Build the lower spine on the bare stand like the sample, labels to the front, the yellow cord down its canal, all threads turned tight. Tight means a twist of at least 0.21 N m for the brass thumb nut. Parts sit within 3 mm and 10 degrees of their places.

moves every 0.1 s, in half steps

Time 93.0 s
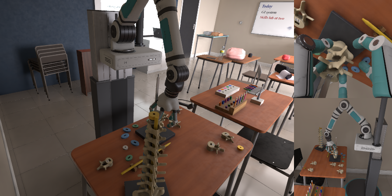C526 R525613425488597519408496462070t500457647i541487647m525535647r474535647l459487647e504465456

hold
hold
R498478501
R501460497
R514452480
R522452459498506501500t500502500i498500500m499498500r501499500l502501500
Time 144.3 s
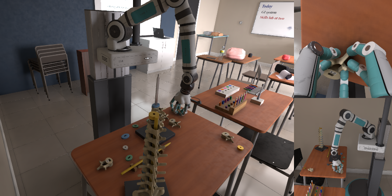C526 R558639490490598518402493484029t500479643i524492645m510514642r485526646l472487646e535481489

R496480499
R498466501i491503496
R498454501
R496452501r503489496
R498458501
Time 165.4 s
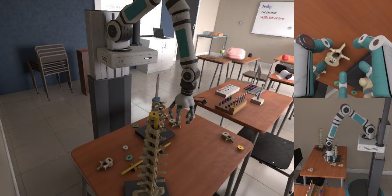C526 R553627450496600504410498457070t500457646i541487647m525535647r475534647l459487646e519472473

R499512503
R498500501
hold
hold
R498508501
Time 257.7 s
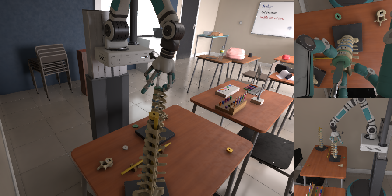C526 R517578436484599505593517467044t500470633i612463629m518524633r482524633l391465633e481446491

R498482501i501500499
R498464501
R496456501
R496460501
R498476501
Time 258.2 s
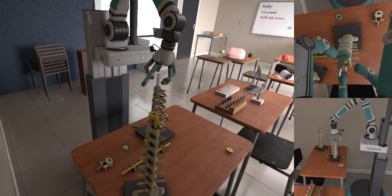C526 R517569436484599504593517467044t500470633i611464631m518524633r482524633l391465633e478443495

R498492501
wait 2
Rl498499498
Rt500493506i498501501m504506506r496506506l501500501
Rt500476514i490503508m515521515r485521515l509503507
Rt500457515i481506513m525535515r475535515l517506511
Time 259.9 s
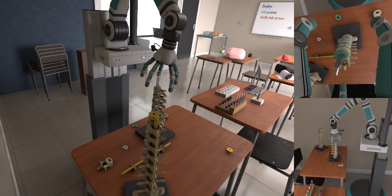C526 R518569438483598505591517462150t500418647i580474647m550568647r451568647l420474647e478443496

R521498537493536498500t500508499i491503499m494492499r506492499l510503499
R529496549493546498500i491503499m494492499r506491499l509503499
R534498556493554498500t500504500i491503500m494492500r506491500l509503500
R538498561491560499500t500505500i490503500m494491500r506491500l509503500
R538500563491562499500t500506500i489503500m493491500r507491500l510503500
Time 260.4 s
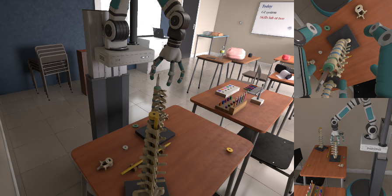C526 R527569451486599504566512426123t500428647i566479647m540555647r460555647l435479647e478442502

R531514555493562498500t500508500i490503500m493490500r507491500l511504500
R523530543493562498500t500508500i490503500m493491500r507491500l511504500
R517548530493562498500t500508500i489504500m493491500r507490500l511504500
R512562521493562498500t500508500i489504500m493491500r507490500l511504500
R508570516493564498500t500508500i489504500m493490500r507490500l511503500
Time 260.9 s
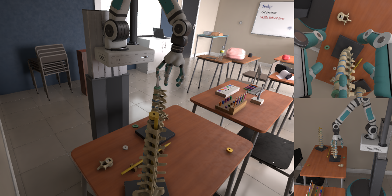C526 R534579462489599504514505401092t500440646i550484647m530542647r470541646l451484647e484443501

R508570516493564498500t500509500i489503500m494491500r503495500l510503500
R507570514495562498500t500510500i495502500m497496500r503496500l505501500
R507572514495562498500t500511500i495501500m498497500r502497500l504501500
R505574515495564498500i499500500m500499500r501500500l501500500
R506572517495564498500t500502500i492502499m496494499r504495499l507503499
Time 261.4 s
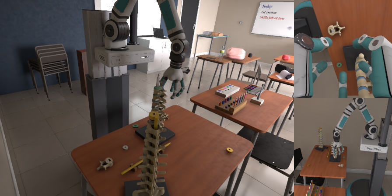C526 R537599466492600504456500410070t500455646i540487647m525534647r475534646l460487647e496451494

R505572515495562498500t500501500i499501500m500499500r501499500l501501500
R507572514495562498500t500503500
R507570514497558499500i498501499m498498499r501498499l503501499
R505566513497548499500t500501500i501499500m500501500r499501500l499499500
R503560508497534499500t500501500i499500500m499500500r500499500l501500500
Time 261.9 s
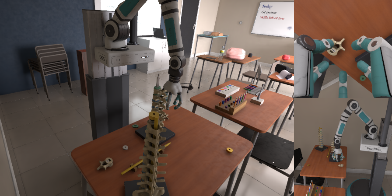C526 R539619469495600504416498446064t500458646i537488646m523531646r477532646l463488646e510462487

R499554504497522499500i502499500m501502500r499501500l498499500
R499540503499512498500m501501500r499501500
R499526503
hold
R498502501
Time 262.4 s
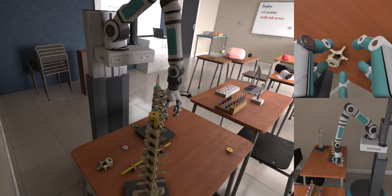C526 R540629470496600504411498455066t500459646i539487646m524533646r476533646l461487646e515469484

hold
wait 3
R497496499
hold
hold
hold
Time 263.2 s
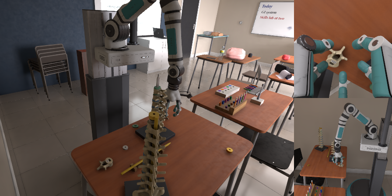C526 R540629470496600504411498455066t500459646i539487646m524533646r476533646l461487646e515469484

R498514501
R498530501
R497536499
R496536499
R496532501
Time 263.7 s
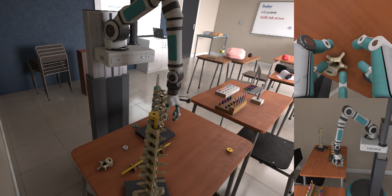C526 R539637470496600504411498455066t500459646i539487646m524533646r476533646l461487646e519475481

R498526501t500501500i499500500m500499500l501500500
R498516501503502501500t500505500i496501500m498496500r502497500l504501500
R496506501506502504500t500508500i492503500m495494500r505494500l507502500
R493502504506500506500t500510500i490503500m494492500r506492500l510503500
R492504507507500508500t500510500i490503501m494492500r500500501l501501500
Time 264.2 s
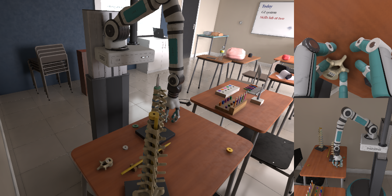C526 R539640470494600507410497456051t500468646i531490645m519526646r480530647l468488647e521479480

R492504507507500508500t500505500i495502501m497497500r497502500l497500500
R491504505506500506500t500504500i498501501m498497500
R491504505506500506500t500501500i502499501m500499500r500497500l501502500
R491504505506500506500t500503499i498501500m497496498r505493498l508503498
Rt500506497i494502498m494492496r508489496l512505496
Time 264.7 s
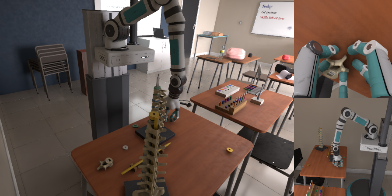C526 R539640471489599511411495456043t500474646i525492644m516521645r480529646l468488646e521480479

R493500504503500503500t500507496i491503497m493491495r508488495l513505495
R494488502
R498472501t500502499l507506497
R498456501i497501499m500499500
R496450501
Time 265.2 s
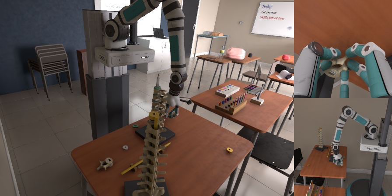C526 R538633471488599512411495456029t500480643i521493643m510514642r485527645l473487644e519476481

R498454501
R498466501
R498482501
hold
hold
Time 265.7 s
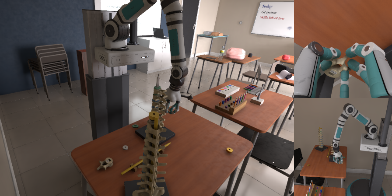C526 R538628471488599512411494456029t500480643i521493643m511514642r485527645l474487644e516470483

R496478495
R492452488
R487422481
R486402477
R485388474
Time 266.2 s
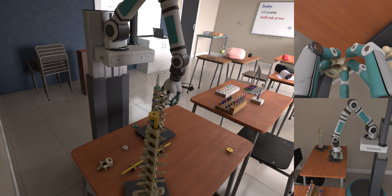C526 R536610467488599512411495456029t500480643i521493643m511514642r486527645l474487644e506460486

R484384472
R484382472
R482382472
R482382472
R483382470500502500500
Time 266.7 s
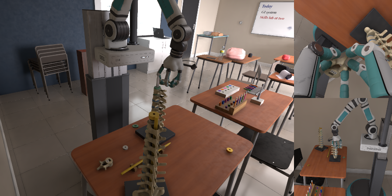C526 R532578459489599512410495456029t500480643i521493643m511514642r486527645l474487644e486445497

R479384465
R477388457
R468402443
R460418427
R456446416
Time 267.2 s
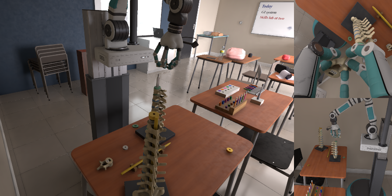C526 R524552444489599512410495456029t500480643i521493643m511514642r486527645l474487644e473440503

R457472417
R468500443498500501500
R481518470
R492514490
hold
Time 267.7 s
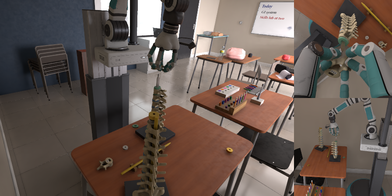C526 R519553433489599512410495457029t500480643i521493643m511514642r486527645l474487644e474442498

hold
R496500501
hold
R504500494
R515498482
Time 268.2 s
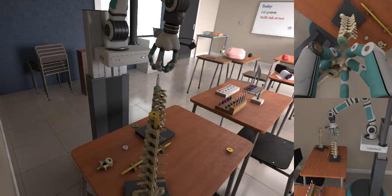C526 R520553432489599511410495457029t500480643i521493643m511514642r486527645l474487644e474442497

R521502476
R519508476
R512512485
R502514495
R498512501
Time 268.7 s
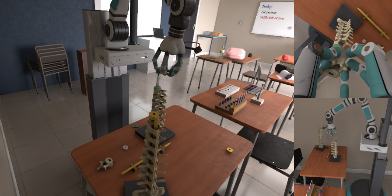C526 R524556427489599511410495457029t500480643i521493643m511514642r486527645l474487644e478444492

R496510501
R498506501
hold
hold
hold
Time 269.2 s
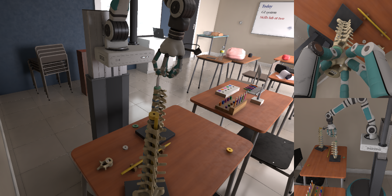C526 R524557428489599511410495457029t500480643i521493643m511514642r486527645l474487644e479445492

R496510501
R496522501
R496526501
R496528501
R498538501499500498500
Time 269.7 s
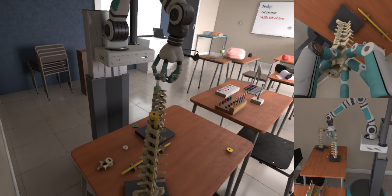C526 R524564428489599511410495457029t500480643i521493643m511514642r486527645l474487644e480446490

R498546501
R497542499
R497532499i498501499r502492498l506505498
R499516498t500495502i503499500m503505502r499496499l501504499
R501506497t500485503i513496502m510514504r494503501l493501501
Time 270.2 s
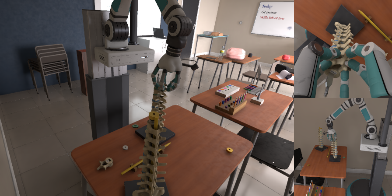C526 R524573427489599511410495457033t500477644i522493643m512516643r485528645l472487645e483448485

R502500495t500479504i519494504m514520505r491507502l487499502
R502498495t500483502i517495503m512517503r490507501l487499501
R503498497r492506501l488500501
R503498497r496503500l495500500
R502498495i502499500r499501500l499500500
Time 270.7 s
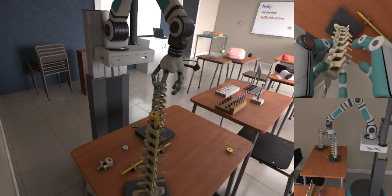C526 R526573426489599511410495457070t500457647i540487647m525535647r474535647l458487646e484449484

R501498496r501500500
R499498498l501500500
hold
hold
R496484501
R496468501
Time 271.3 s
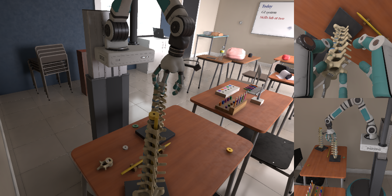C526 R526572425489599511410495457070t500457647i541487647m526535647r475535646l459487646e484449484

R498462501
R498466501
R497480499
hold
R498498501
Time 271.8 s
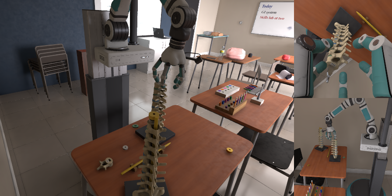C526 R526565425489599511410495457070t500457647i541487647m526535647r475535646l459487646e482448487

hold
hold
hold
Rt500497501i504499501m501502501r499501501l497499501
Rt500486503i516495502m508511503r492511503l482494503
Rt500470503i541487501m515520503r482524503l456486500
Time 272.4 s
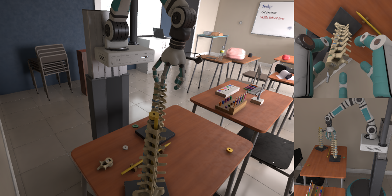C526 R526565425489599511410495457085t500449649i550484649m530541649r471541649l449483649e482447487

Rt500464501i563480485m523531500r479529501l444482490
Rt500466497i554483481m520528497r480527497l454485485
Rt500481496i532489483
Rt500491497i514495489l487496491
Rm502503499l490497492
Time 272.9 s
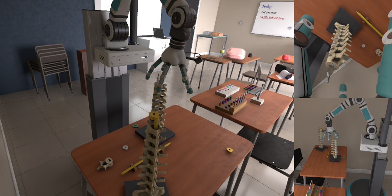C526 R526565425489599511410495457158t500411647i611464631m552572647r448572647l394466635e482447487

hold
Ri503499497l495498495
R492496503500496500500t500506500i503499497m498497500r502498500l497499498
R486494509499490498500t500510500m496494500r504495500
R474490517501478496500t500512500m494492500r505492500
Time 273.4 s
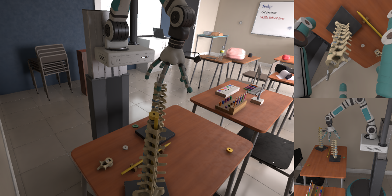C526 R525565426490599510413496452151t500417647i611464631m549568647r451568647l387463629e481447488

R462486526502466493500t500510500m494492500r506492500
R450482534501456491500t500508500m494491499r506492499
R442478541499446490500t500505500m494491499r506492499
R435476545499438490500t500505500m494491500r506492500
R433476546499434490500t500505500m494492500r506491500
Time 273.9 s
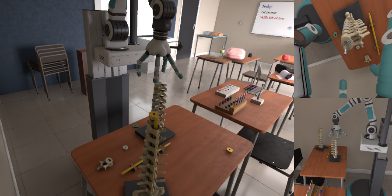C526 R510560436494600506445502416122t500429647i611464631m540555646r460556647l387463629e470440501

R435482545499434492500t500506500m493491500r507491500
R440490542497434492500t500507500m493491500r507490500
R445498538498434494500t500508500m493490500r507491500
R452508531499434496500t500508500m493490500r507491500
R458520527499432496500t500508500m493490500r507490500
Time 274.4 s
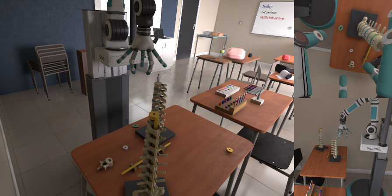C526 R496559446498600502504502400092t500440647i611464631m530541646r470542647l387464629e459437518

R467530522499432496500t500508500m493491496r507490497
R474542517499434498500t500509500m493491492r507490493
R479552513499434498500t500510500m493491490r506491490
R486562509499432498500t500511499r506491489
R493572504497432499500t500511494m497496494r502497494
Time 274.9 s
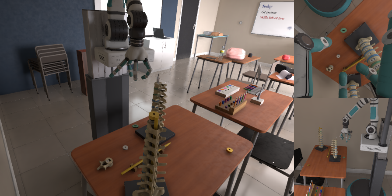C526 R491573450500600500563500422059t500455646i611464631m520528636r480527635l387464629e460437515

R496580501498434501500t500511491m498497496r502497496
R498582501500434500500t500511488
R498582501500432500500t500508494
R498582501500432500500t500503501i500500499m498497498r502497498l501500501
R498582501500432500500t500498501i502499498m500499500r501500500l500500499
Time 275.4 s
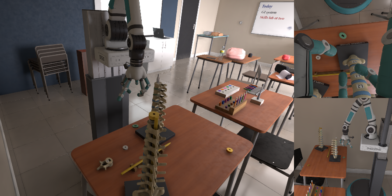C526 R491596450500600501597500474046t500468637i610464632m518525632r482524632l388464630e470442494

R498582501499434498500t500501497
R498582501499434498500t500501498i503499497m499499500r501499500l500500499
R498582501498432501500t500500498m500501500r499500500l498499498
R498582501498434501500t500501498i502500498l498499498
R498580501499440498500i503499497
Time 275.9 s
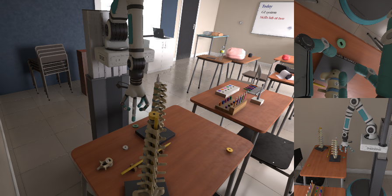C526 R491619450500600500594500535046t500468633i610464632m518525633r482525633l391464632e481455472

R498572501499452498500l496499496
R498564501498468501500
R498552501498482501500
R498536501500492500500
R497520503
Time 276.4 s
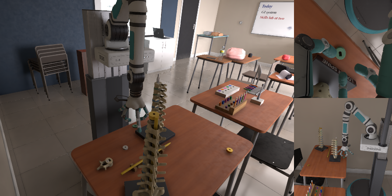C526 R491634450500600501584500555046t500469632i611464631m518525633r482525633l390464632e487469459

hold
R498500501
hold
hold
R500510500
R500524500
